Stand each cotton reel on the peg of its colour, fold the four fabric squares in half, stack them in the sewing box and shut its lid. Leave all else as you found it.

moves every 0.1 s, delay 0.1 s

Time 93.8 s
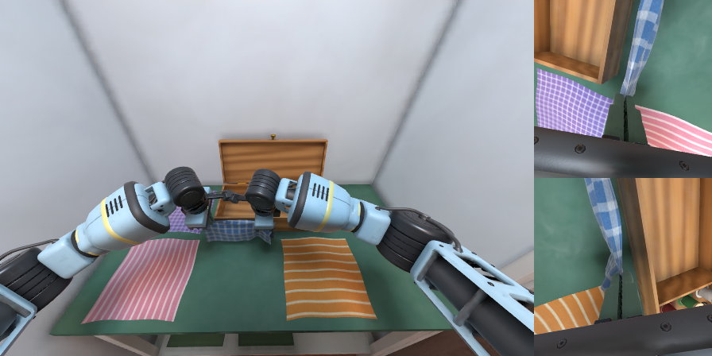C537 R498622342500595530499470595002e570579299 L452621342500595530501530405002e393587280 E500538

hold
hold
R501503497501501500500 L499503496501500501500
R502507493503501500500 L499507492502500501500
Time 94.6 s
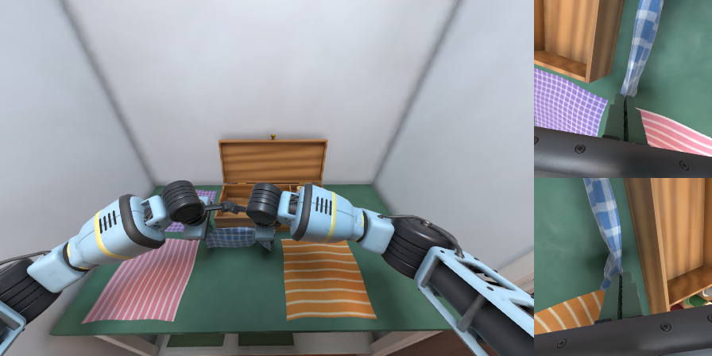C537 R498627336499593536499464593002e573583297 L452626336500593536502536407002e390590275 E500538

R502512485504500499500 L498512484505500501500
R502512485505501499500 L498512484505500501500
R502511485505501500500 L498512484504499501500
R502511485504500500500e504506497 L498511484504499500500
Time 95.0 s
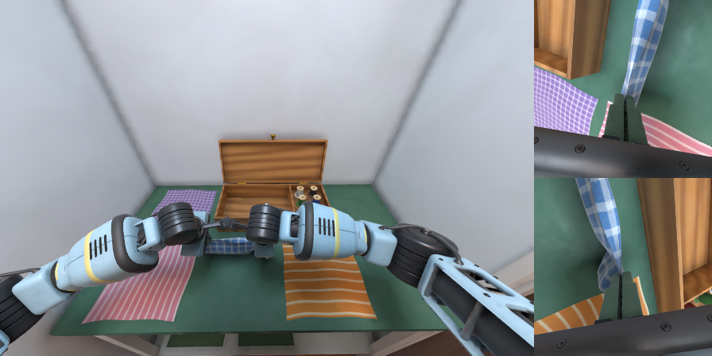C537 R498631329499590543499457590002e575588295 L452631329499591542501542409002e386593269 E500538

R502508488503500499500 L498508488504500500500
R502506492502501499500 L498506492
L498503496501500501500
L498502499
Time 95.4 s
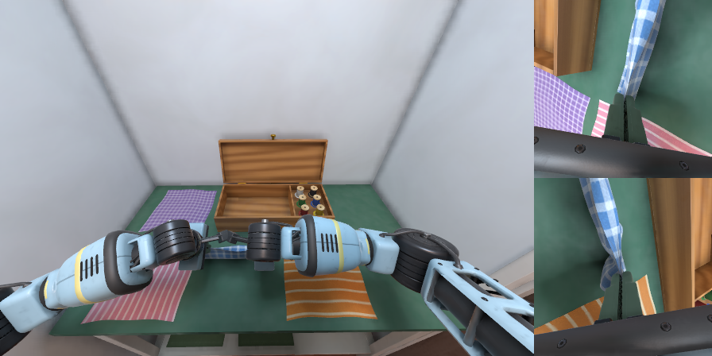C537 R498633326499589546499454589002e576589294 L452633325500589546501546411002e384595266 E500538

R502501500
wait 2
R502504496502500499500 L498504496501499501500
R502507492503500499500 L498507492503499501500
R503510488504500499500 L498510489504499501500
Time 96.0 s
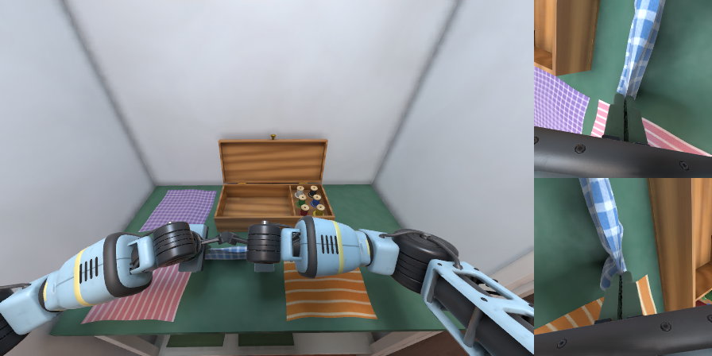C537 R498634324499588547499453588002e576590293 L452634324500588547501547412002e384596264 E500538

R503512486504500499500 L497512487505499501500
R503513486505501499500 L497513486505500501500
R503514486505501499500 L498514485505500501500
R502514485505500499500 L497513486505499501500
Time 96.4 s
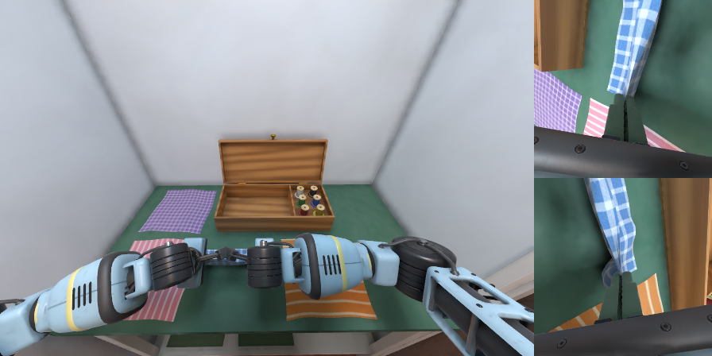C537 R498638319499585552499448585002e576593291 L452639319500585552501552415002e382598260 E500538

R503514485505500499500 L497514486505499501500
R503513486505501499500 L497513486505499501500
R503514486505501499500 L497514486504499501500
R502514486505501499500 L497514486505499501500
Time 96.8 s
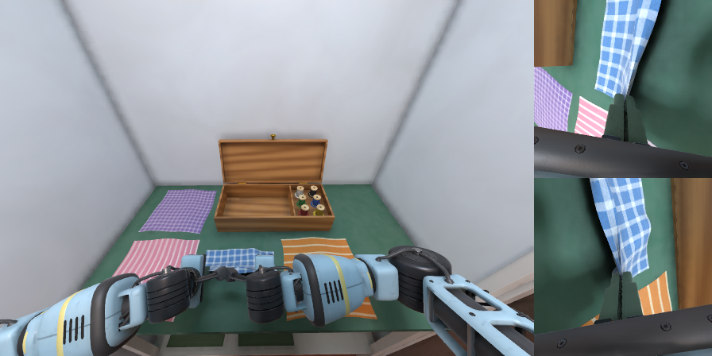C537 R498645312499580559499441580002e575598288 L452645312499581559501559419002e380601253 E500538

R503514486504501499500 L497514487505499501500
R503511489503500500500 L497511490503499501500
R502507493502500500500 L498507493502499501500
R503505497501501499500 L498504496
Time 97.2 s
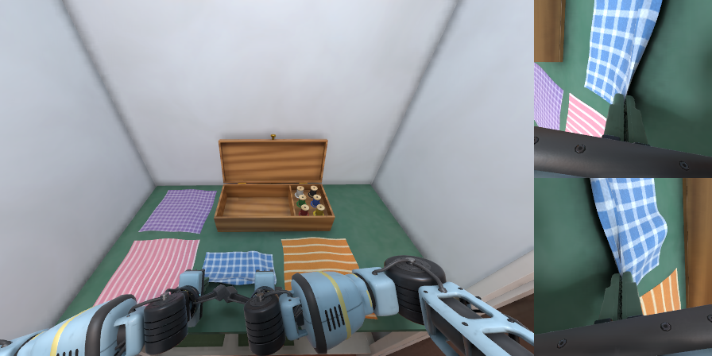C537 R499649308499577564499436577002e575601286 L452649307499577563501563423002e380603249 E500538

R503503499 L497502499
hold
hold
R502501500500501499518 L497501500500500501518
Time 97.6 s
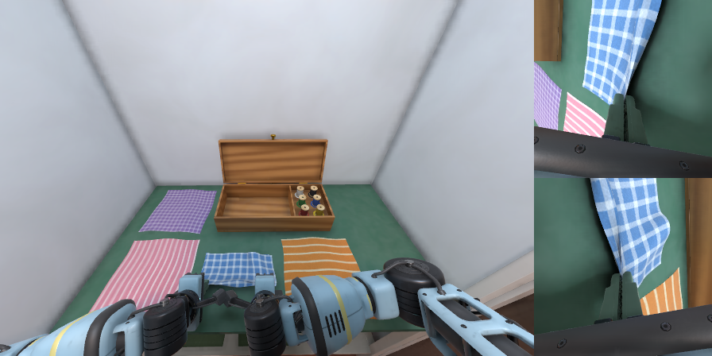C537 R499650307499577564499436577002e575602285 L452650306499577564502564423002e380604248 E500538

hold
hold
R500500499
hold
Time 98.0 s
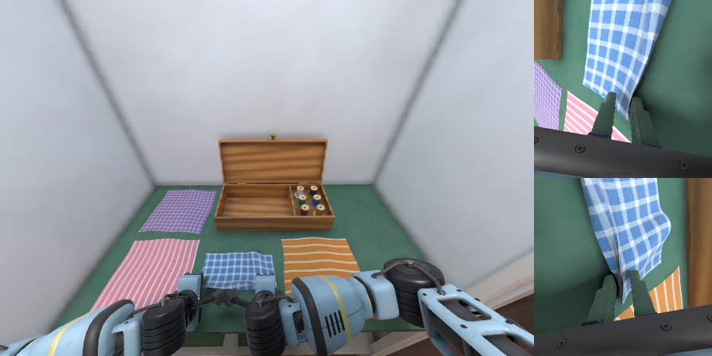C537 R499650307500577564499436577020e575602285 L452650306499577564501564423020e379603248 E500538

hold
R500500500
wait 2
R500494494e499497503 L500494495e499498502
R500488489 L500488489e498496502
R500484489497499500500 L501484488498500500500
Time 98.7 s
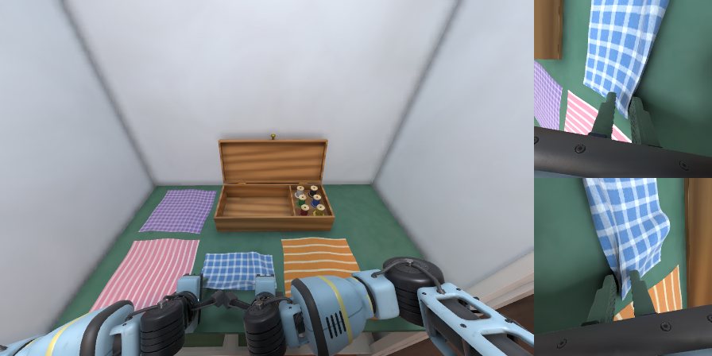C537 R499648304500577564499436577020e574601286 L452648304499577564501564423020e379602248 E500538

R501482491494499500500 L501482491495500500500
R504483495492500500500 L503483496491500500500
R507486499490500500500 L507486499489500500500
R511489502489500500500 L511489501489500500500
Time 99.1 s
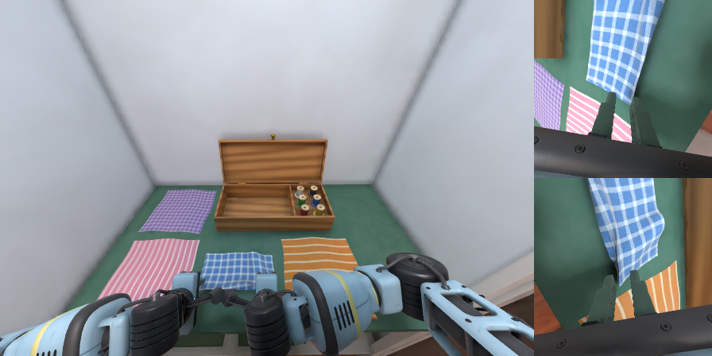C537 R501640302499584555498445584020e577599287 L453640301499584554501554416020e380601253 E500538

R512492502489500500500 L512491502489500500500
R510495503491500500500 L510494503491500500500
R507498503494500500500 L507497503494500500500
L504499501
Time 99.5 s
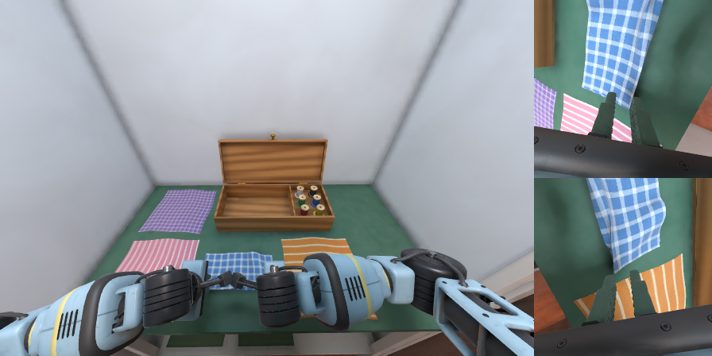C537 R505638303499590543498457590020e582596288 L458638302499590543501543410020e385602260 E500538

hold
R500499500500500500500 L500500500
hold
R500500500
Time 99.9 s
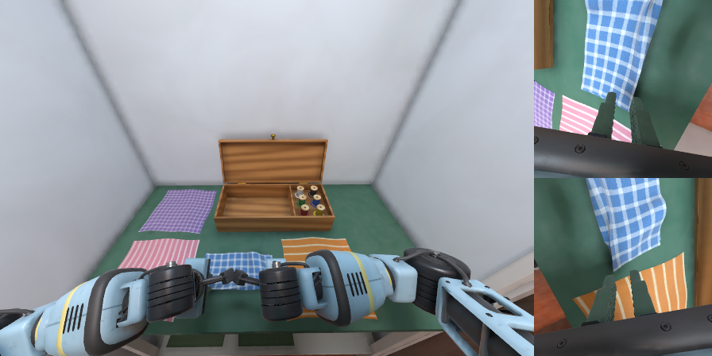C537 R505638303499590543498457590020e582596288 L458637302499591543501543410020e386602260 E500538

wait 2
R501500501499500500500
R504499504498500500500e504502497
R507499507497501500500e506505494
R511500509496501499500e508507492
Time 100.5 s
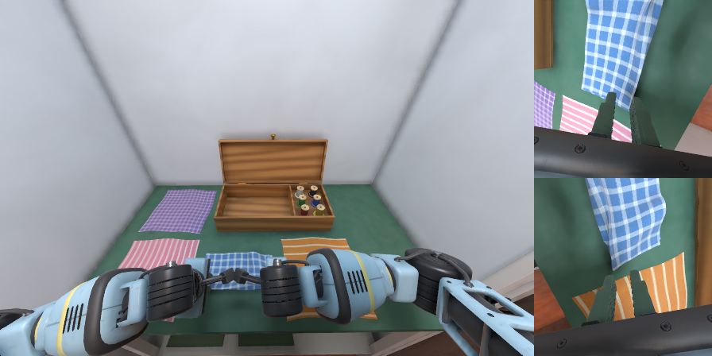C537 R507637304499591541499459591020e584597286 L458638302499590543501543410020e386602260 E500538

R514499512496501499500e510509490
R518499513495501499500e512511487
R524501514493501499500e514512485
R529502515492501499500e515513483
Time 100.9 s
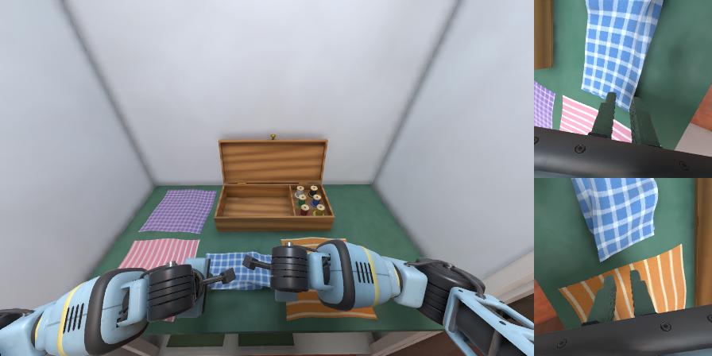C537 R512637309501594535499465594020e587601283 L458638303499590543501543410020e386602260 E500538

R534503515492501499500e516513481
R538504514492500499500e517511480
R542505512491500499500e517510479
R544506510492500500500e517510479
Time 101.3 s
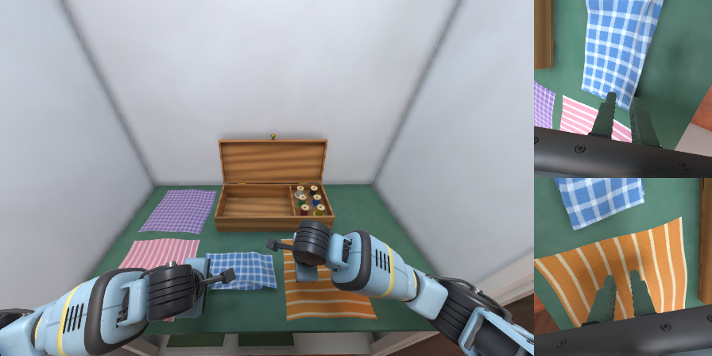C537 R529639316503598521500479598020e596607273 L458638303499590543501543410020e386602260 E500538

R545506507492500500500e517509478
R545506504492500500500e516507479
R544504502494500501500e515504480
R541505499494500501500e514504482
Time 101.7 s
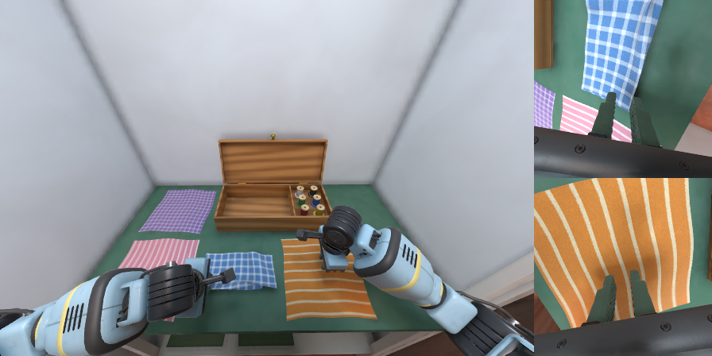C537 R547641319502600510500490600020e602610265 L458638303499590543501543410020e386602260 E500538

R536503498495499501500e512502485
R530503498496499500500e509502487
R523502498497500500500e507501490
R516501498498500500500e505500493
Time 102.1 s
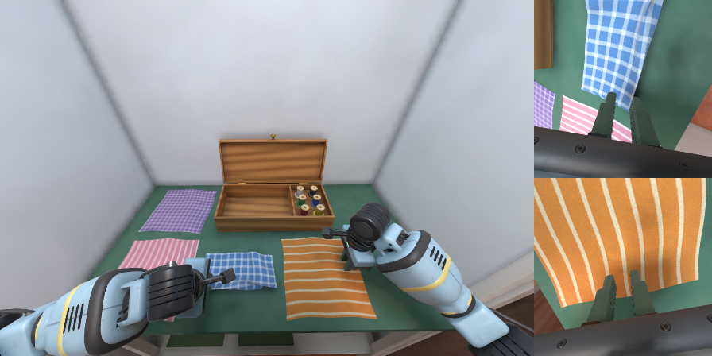C537 R564643318500600501499499600020e608611257 L458638303499590543501543410020e386602260 E500538

R509500499e503500496
R503500500
hold
hold
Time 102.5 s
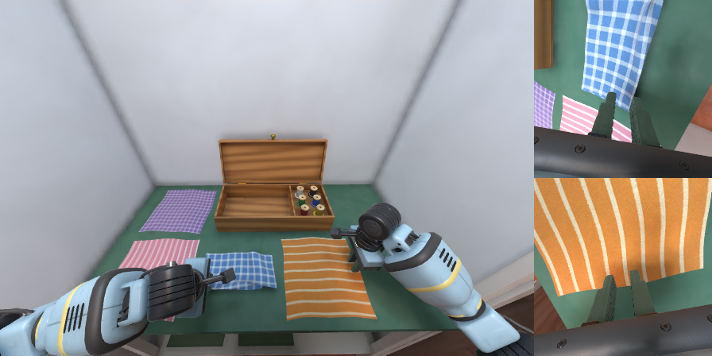C537 R568643318500600500499500600020e609611256 L458638303499590543501543410020e386602260 E500538

L502500501499500500524
L511500504497500500500
L521501507496500500500
L531501510494500500500
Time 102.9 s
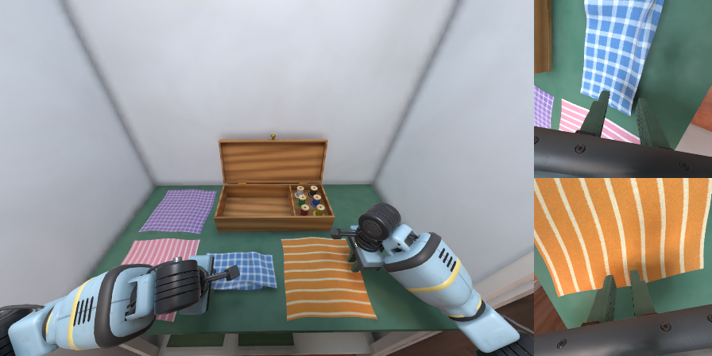C537 R568643318500600500499500600020e609611256 L463638304499592539502539408044e391604264 E500538

L538501512491500500500
L541500512491501500500
L541501511491501500500e543501525
L541501510491500500500e540492528
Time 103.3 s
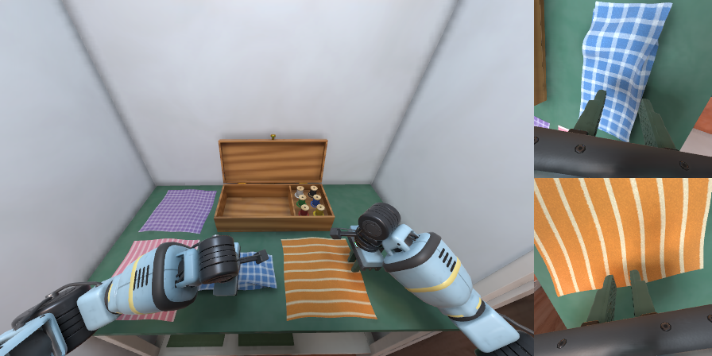C537 R568643318500600500499500600020e609611256 L478639309500596528501528404044e405606272 E500538

L541501509491500500500e537484529
L542502509492500500500e537483525
L542502508493500500500
L542503507493500500500
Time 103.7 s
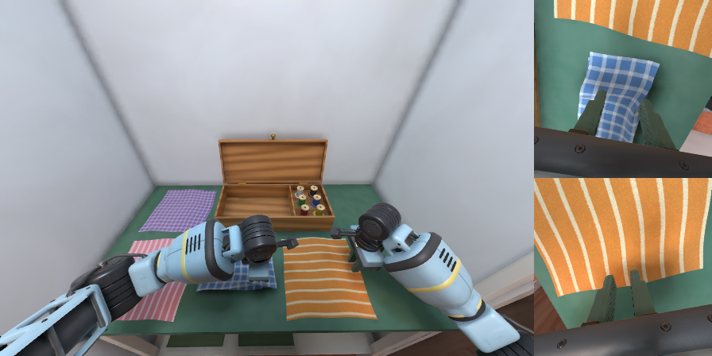C537 R568643318500600500499500600020e609611256 L499639314499599513501513401044e427600286 E500538

L541505507493500499500
L542506506494500499500
L540505505494500500500
L531504504495500500500
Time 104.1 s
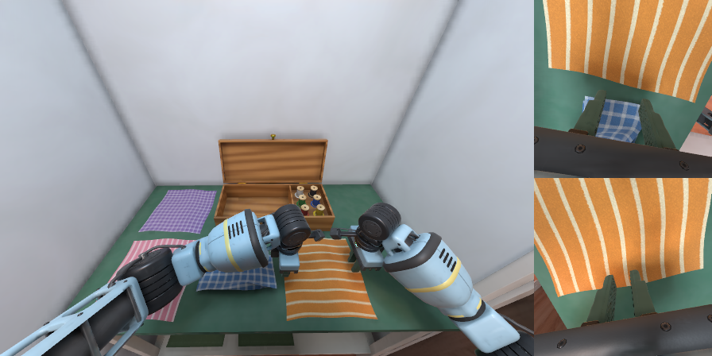C537 R568643318500600500499500600020e609611256 L517642316499600502501502400044e447597288 E500538

L520503503497500499500
L509502501499500499500
hold
L500500500
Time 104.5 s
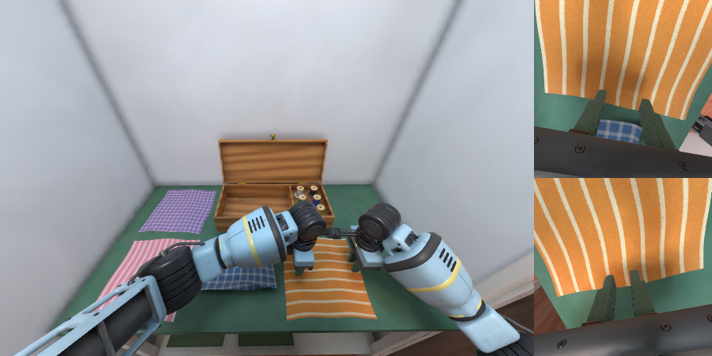C537 R568643318500600500499500600020e609611256 L523643317500600500501500400044e453596288 E500538

hold
R501501500500500500526 L500501500500500500503
R501506500 L499506501
R502512501e505497498 L498512502
R502517501e508494498 L498518501501500500500
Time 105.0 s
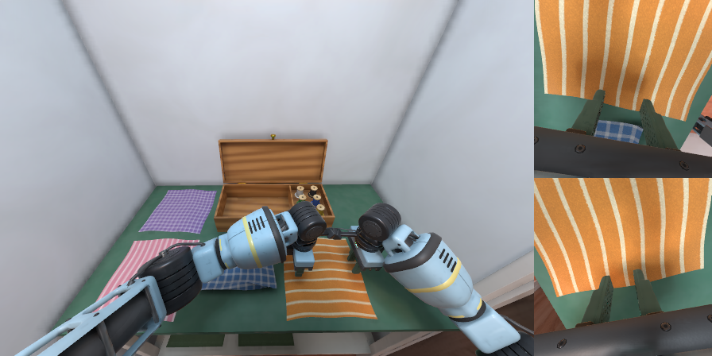C537 R568645318500600500499500600043e610611256 L523645317500600500501500400047e453597287 E500538

R502519501500500501500e505497497 L500521501
R501517500 L500518500
R500511500 L500512500
R500505500
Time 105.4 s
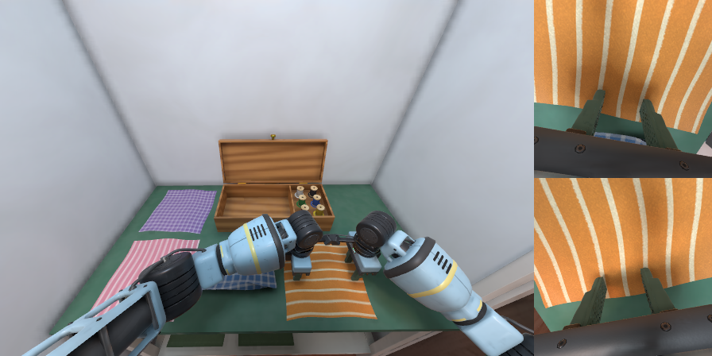C537 R569652318499600500499500600046e611610255 L522652318500600500501500400047e453599286 E500538

hold
L500500500
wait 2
R500502500 L500502500
R500504500 L500504500
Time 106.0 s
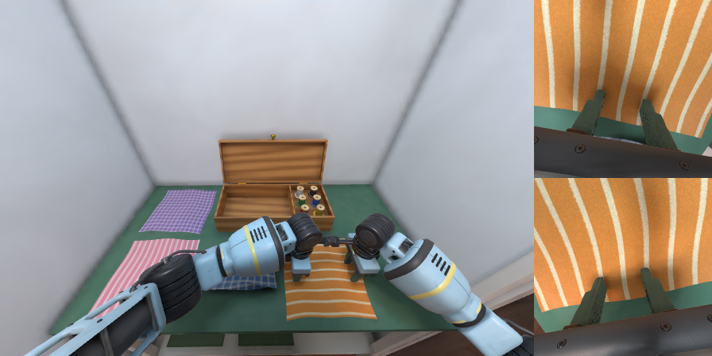C537 R569653318499600500499500600046e611611254 L522654318500600500501500400047e453600285 E500538

R499504500 L500504499
R499503500 L500503500
R500504500 L500502500
R500504500499500500500 L500502500500500500497
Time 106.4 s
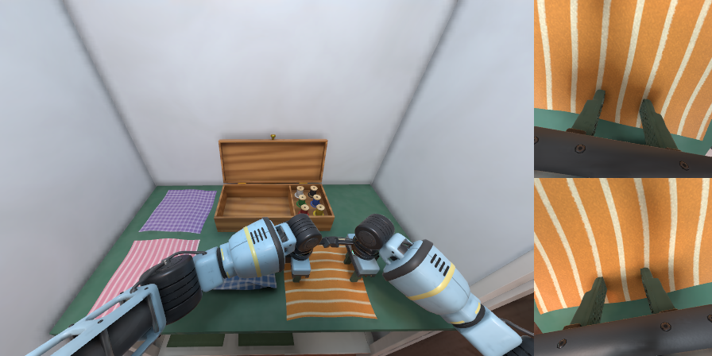C537 R569654319500600501499499600046e611611254 L522655318500600500501500400047e453600285 E500538

L500502500500500500496
L500502500500500500509
hold
hold
L500502501
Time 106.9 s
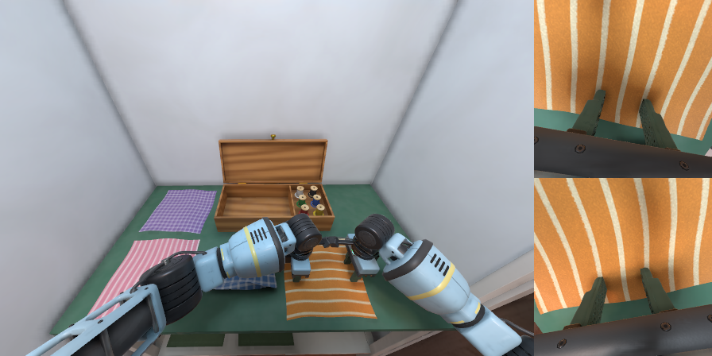C537 R569654319500600500499500600046e611611254 L522655318500600500501500400046e453600285 E500538

hold
hold
R499502500
hold
R499501500
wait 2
R500501500500500500495 L500502501500500500495
hold
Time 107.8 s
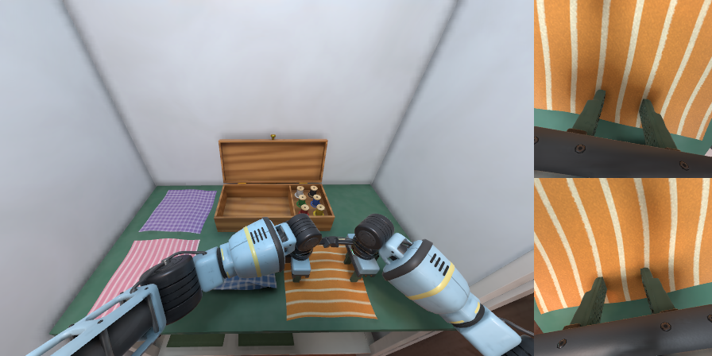C537 R569654319500600500499500600045e611611254 L522655318500600500501500400046e453600285 E500538

R500501500499500500495 L500502501500500500495
L500502500500500500495
R500501500500500500495 L500502500500500500495
L500502500500500500495
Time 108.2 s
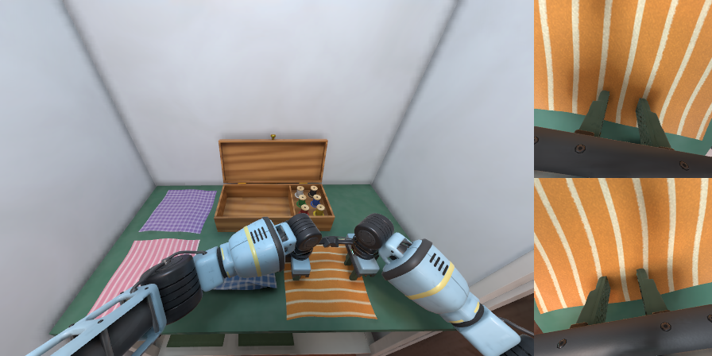C537 R569654319500600500499500600031e611611254 L522655318500600500501500400034e453600285 E500538

R500501499500500500495 L500502500500500500495
L500502500500499500495
R500501500499500500497 L500502500500499500495
L499502500500500500496
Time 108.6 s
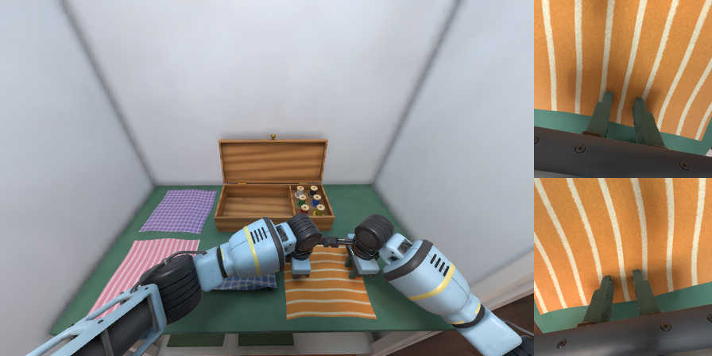C537 R569654318500600500499500600024e611611254 L522655318500600500501500400025e453600285 E500538

hold
hold
hold
hold
R500501500500500500493 L500502500500500500493
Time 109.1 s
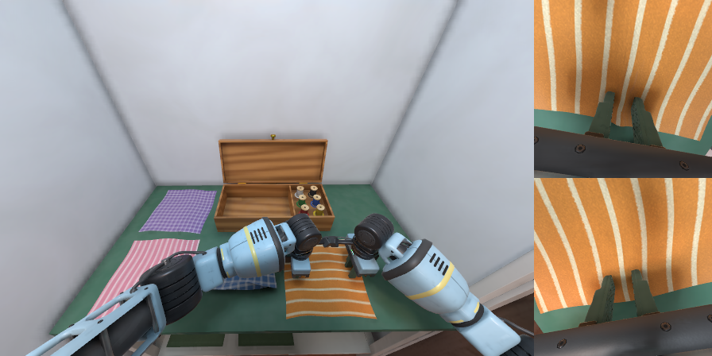C537 R569654319500600500499500600024e611611255 L522655318500600500501500400024e453600285 E500538

hold
R500501500500500500493 L500502500500500500493
hold
R500501499500500500496 L499502500500500500496
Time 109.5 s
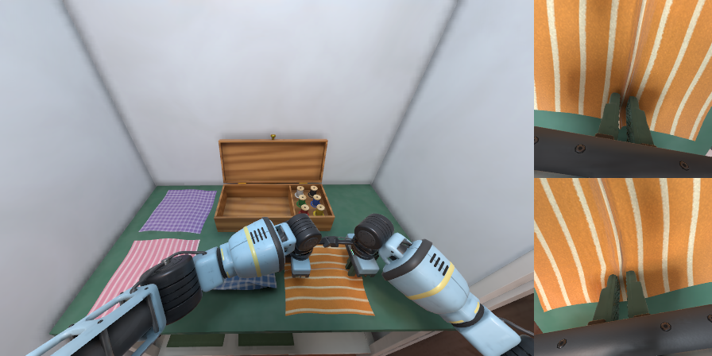C537 R569654319500600500499500600011e611611254 L523655318500600500501500400011e453600285 E500538

hold
R501501500500500500497 L499502500500500501497
hold
hold
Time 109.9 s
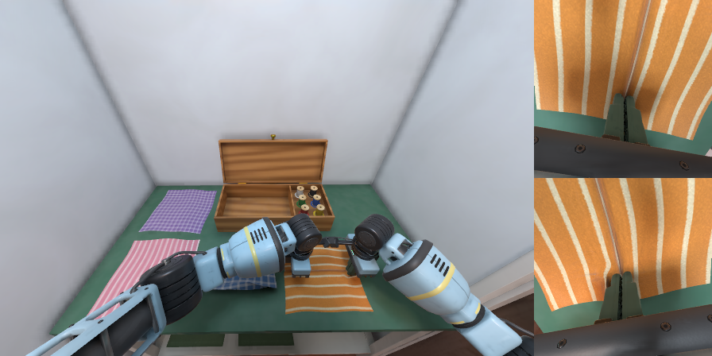C537 R569654318500600500499500600002e611611254 L523655318500600500501500400002e453600285 E500538

hold
R500501501499500500497
hold
hold
R501498501 L499499501
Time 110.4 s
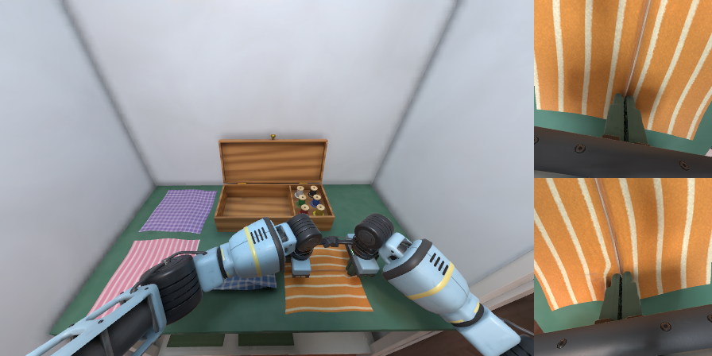C537 R569654318499600499499501600001e611611255 L523655318500600500501500400002e453600285 E500538

R501495502 L499495501
R500491502 L500490502
R500489502501500499500e505493505 L499488502
R501489502e508490507 L500487502
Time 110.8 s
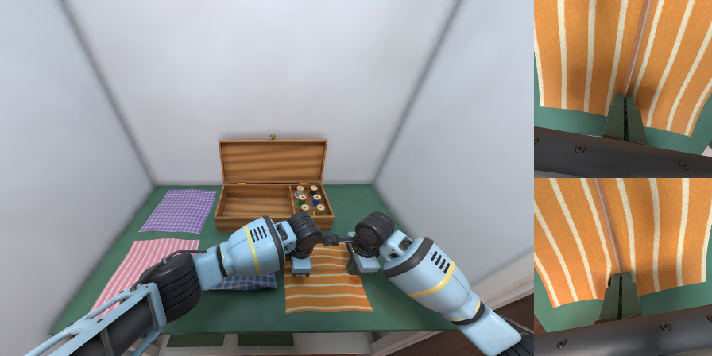C537 R568652319499600500499500600001e611610255 L522653318500600500501500400002e453599286 E500538

R501490502500499500500e507491506 L500488502499499500500
R501492502e505492505 L500491501
R500494501e504493504 L499494501500500500500
Re503496502
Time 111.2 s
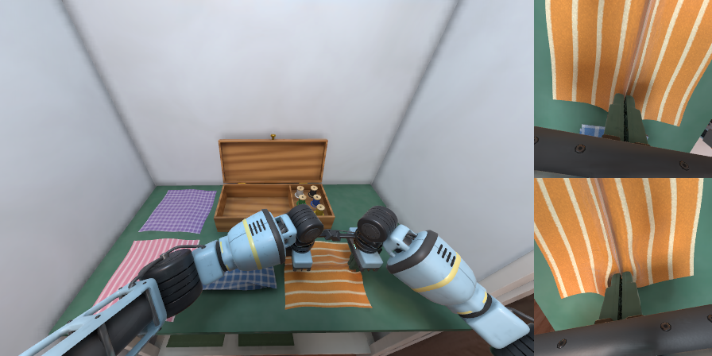C537 R569647320500600500498500600001e614606258 L522647319500600500502500400002e453597287 E500538

hold
L500500500
hold
hold
hold
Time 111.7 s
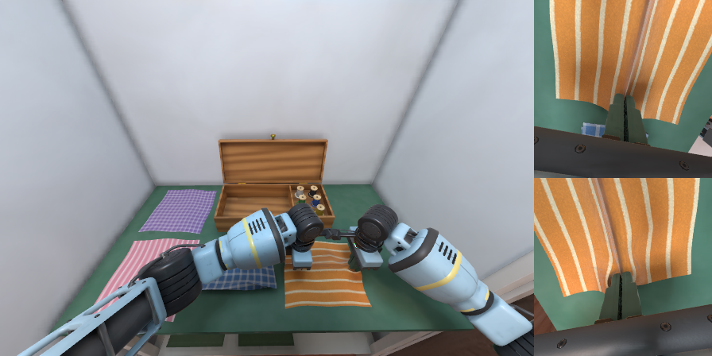C537 R569646320500600500498500600001e614605258 L522646319500600500502500400002e453597287 E500538

Re494507498
Re488514495
Re485516494
Re486513495
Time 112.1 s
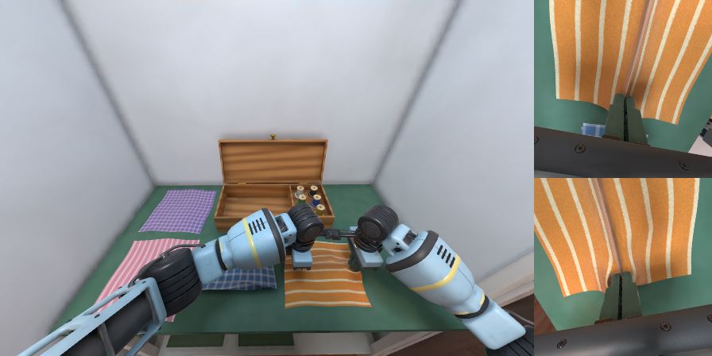C537 R569646319500600500498500600001e612608257 L522646319500600500502500400002e453597287 E500538

hold
hold
hold
hold
R500495503502500499500 L500495502502500500500
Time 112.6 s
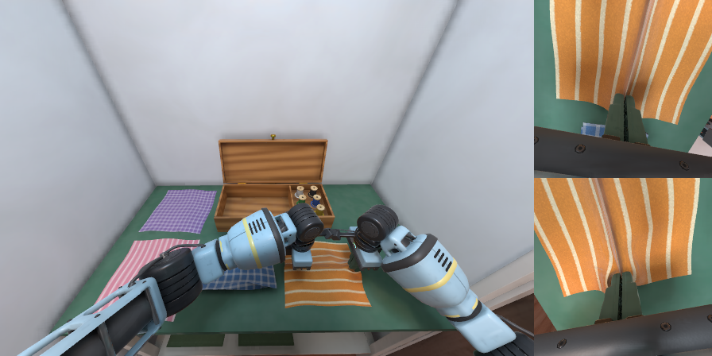C537 R569647320500600500498500600001e608612256 L522647319500600500502500400002e453597287 E500538

R500490506505500499500e507494503 L500490505505500500500
R500485509507501500500e512489504 L499486509507500500500
R500483511508501501500e513486505 L499483512508500500500
R500482513508500500500e512485506 L500482513508500500500
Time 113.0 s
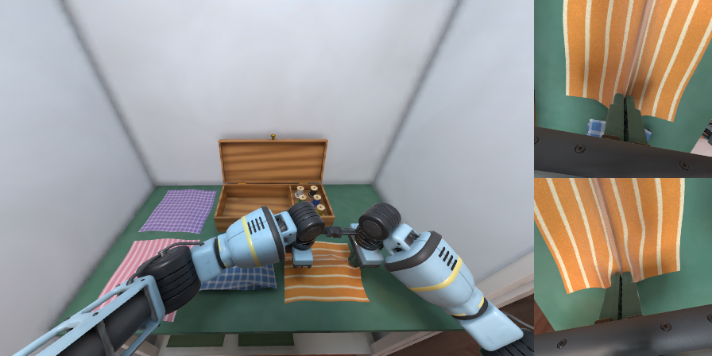C537 R569641322500600508499492600001e612607258 L522642322500600508502508400002e452595289 E500538

R500483514508500500500e508489506 L500484513508500501500
R500484515509500500500 L500483515509500500500
R501484516509500500500 L500483515509500500500
R500483518508500500500 L500484517508500500500
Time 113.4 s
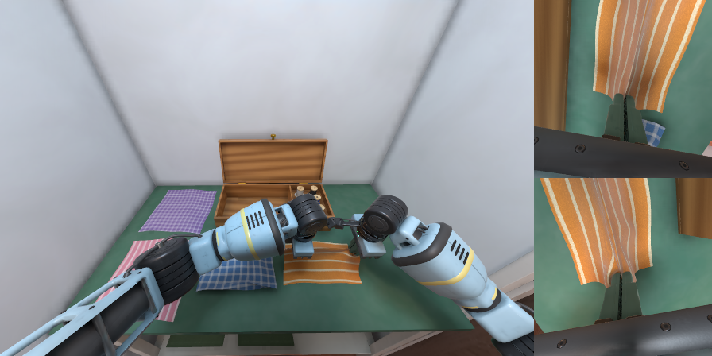C537 R568635328500598519499481598001e614604259 L522635327500598519502519402002e451592291 E500538

R500484519508500500500 L500484519508500500500
R500485520507500500500 L499484520508500500500
R500485520507500500500 L500486520507500500500
R500487521507500500500 L500487521507500500500
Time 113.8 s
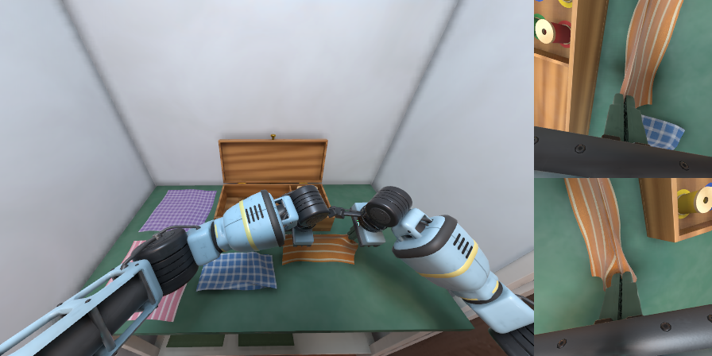C537 R568627337500595532499468595001e614602263 L522627336500595532502532405002e451587293 E500538

R500488521507500500500 L500488521507500500500
R500491516505500500500 L500491516505500501500
R500494510503500500500 L500494510503500500500
R500498505 L500497505
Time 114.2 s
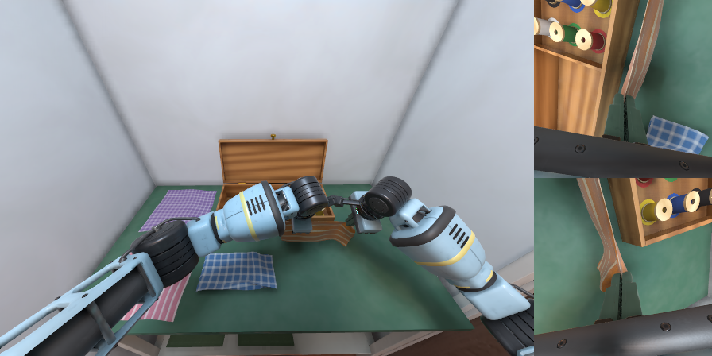C537 R568622345500592540499460592001e612600266 L522622344499592540501540408002e452584295 E500538

hold
R500500500
hold
hold
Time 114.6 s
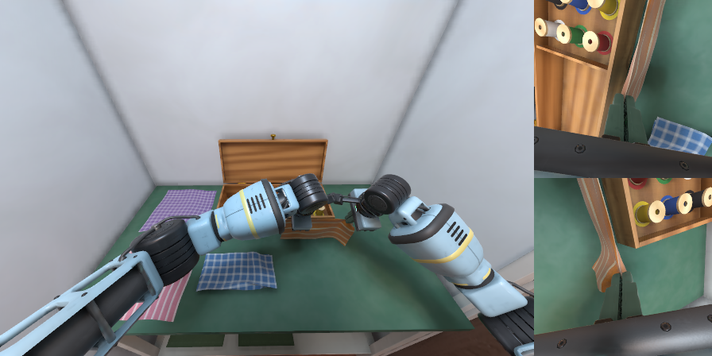C537 R568622346500591540499460591001e612600267 L522622345500591540502540409002e452583295 E500538

hold
hold
hold
hold
